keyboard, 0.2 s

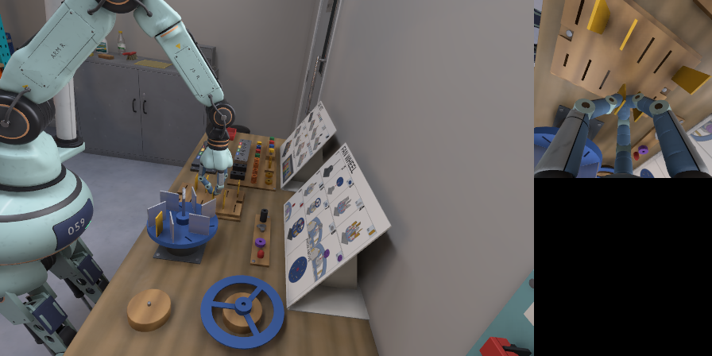R -95 497 798, 0 100 0, 100 0 -3, 0, tips 0 -9 146, 5 5 144, -5 5 144. Base. Camera 569, 7 47 88, 99 -14 0

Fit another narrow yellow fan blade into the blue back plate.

> r19 s1 e1 z15
